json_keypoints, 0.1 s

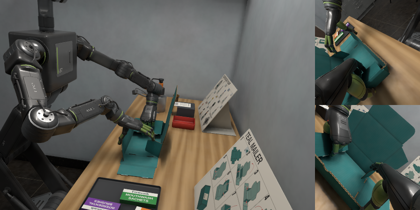R 466 -102 867, 18 5 -98, 94 29 19, 96, tips 16 -25 115, 21 119 116, 4 121 116, -13 120 113, -28 116 93. L 476 101 829, 2 17 -99, 13 98 17, 29, tips 18 -16 124, 14 -75 125, 6 -45 62, -10 -43 56, -22 -42 51. Base. Camera 634 -1111 1394, -8 94 -32, 99 12 8
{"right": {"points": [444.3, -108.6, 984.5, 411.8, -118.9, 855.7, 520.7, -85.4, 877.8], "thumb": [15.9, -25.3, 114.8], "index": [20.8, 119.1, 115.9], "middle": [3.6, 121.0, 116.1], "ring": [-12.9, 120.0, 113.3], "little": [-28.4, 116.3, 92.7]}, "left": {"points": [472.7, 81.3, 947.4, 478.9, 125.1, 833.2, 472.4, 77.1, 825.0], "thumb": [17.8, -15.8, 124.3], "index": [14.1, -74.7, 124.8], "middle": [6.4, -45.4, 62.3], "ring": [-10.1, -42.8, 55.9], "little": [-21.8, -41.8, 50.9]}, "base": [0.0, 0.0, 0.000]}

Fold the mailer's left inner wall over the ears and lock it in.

{"right": {"points": [445.4, -108.5, 972.5, 406.3, -120.2, 845.6, 515.9, -85.6, 861.8], "thumb": [14.2, -21.5, 116.5], "index": [20.8, 119.0, 116.0], "middle": [7.6, 92.1, 122.1], "little": [-28.4, 115.8, 93.1]}, "left": {"points": [473.1, 81.5, 946.5, 479.2, 127.1, 832.5, 472.0, 75.5, 823.7], "thumb": [17.8, -11.8, 124.3], "index": [14.1, -77.7, 124.8], "middle": [6.4, -44.9, 63.4], "ring": [-10.5, -42.3, 55.7], "little": [-21.4, -41.8, 50.8]}, "base": [0.0, -0.1, 0.000]}
